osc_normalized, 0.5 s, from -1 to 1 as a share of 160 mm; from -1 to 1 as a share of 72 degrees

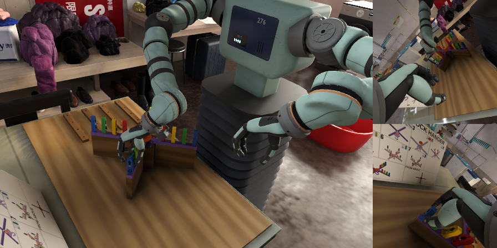R 542 38 164, 12 12 -99, 71 -71 0, 15, tips 13 20 105, 13 58 106, 6 36 59. L 417 337 341, 0 -1 -100, -34 94 -1, 31, tips 12 -18 104, 18 -61 105, 4 -62 105. Base. Camera 831 577 703, -56 -62 -55, -78 62 9

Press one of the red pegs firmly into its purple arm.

[-0.008, -0.022, 0.146, 0.000, 0.000, 0.014, 0.63, 0.000, 0.000, 0.000, 0.000, 0.000, 0.000, 0.000, 0.004, 0.006, 0.000, 0.000, 0.000, 0.000, 0.000, 0.000, 0.23, 0.000, 0.000, 0.000, 0.000, 0.000, 0.000, 0.000, 0.000, 0.000, 0.000, 0.000, 0.000]
